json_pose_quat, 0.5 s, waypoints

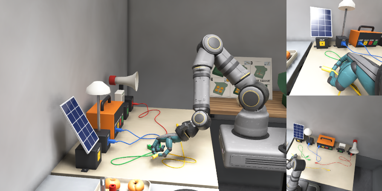R 426 188 41, 35 54 -77, 84 -54 0, 0, tips 15 29 91, 15 47 94, 6 37 53. Base. Camera 320 1362 579, 13 -96 -25, -99 -14 1
{"arm": {"position": [0.426, 0.188, 0.041], "rotation": [0.164, -0.823, -0.453, -0.301], "gripper": 0.000, "thumb": [0.015, 0.029, 0.091], "index": [0.015, 0.047, 0.094], "middle": [0.006, 0.037, 0.053]}, "base": [0.000, 0.000, 0.000]}

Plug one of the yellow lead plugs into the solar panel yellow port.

{"arm": {"position": [0.436, 0.190, 0.049], "rotation": [0.170, -0.834, -0.422, -0.312], "thumb": [0.017, 0.051, 0.076], "index": [0.021, 0.024, 0.072], "middle": [0.006, 0.038, 0.053]}}
